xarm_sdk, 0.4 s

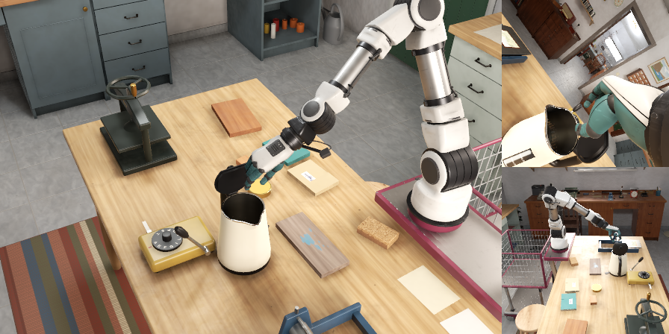R 772 -270 291, 29 -27 -92, 95 23 24, 24, tips 15 19 124, 15 74 125, 6 43 74, -10 40 66. Camera 1292 703 1239, -36 -69 -63, -89 46 0
arm.set_servo_cartesian([772.3, -270.2, 291.1, 165.6, 19.0, 98.8])
arm.set_gripper_position(215)
arm.move_thumb(15.0, 19.4, 123.8)
arm.move_index(15.3, 74.4, 125.1)
arm.move_middle(5.8, 43.0, 73.9)
arm.move_ring(-10.1, 40.3, 65.9)

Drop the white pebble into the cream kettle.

arm.set_servo_cartesian([753.7, -246.0, 339.7, 165.8, 18.9, 98.8])
arm.set_gripper_position(218)
arm.move_thumb(15.0, 19.2, 123.8)
arm.move_index(15.2, 74.1, 125.1)
arm.move_middle(5.8, 43.1, 74.1)
arm.move_ring(-10.0, 40.3, 66.0)
